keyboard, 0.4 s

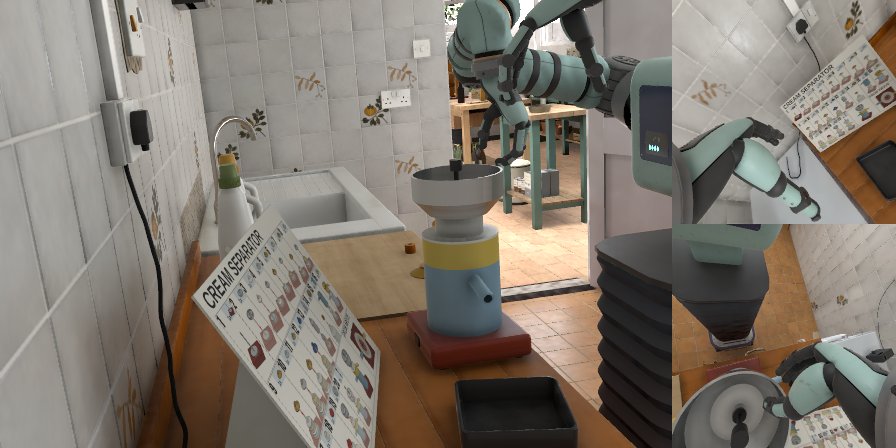R 229 162 1055, -34 85 41, 53 53 -66, 30, tips 13 18 104, 20 60 105, 5 60 105. L 220 52 715, 0 100 0, 99 0 12, 81, tips 13 10 103, 18 -89 104, 3 -90 105. Base. Camera 502, -2 23 97, 100 10 0

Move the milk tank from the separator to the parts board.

R> a3 f9 s1 z5 thumb 0 -2 0 index 0 3 0 middle 0 2 0
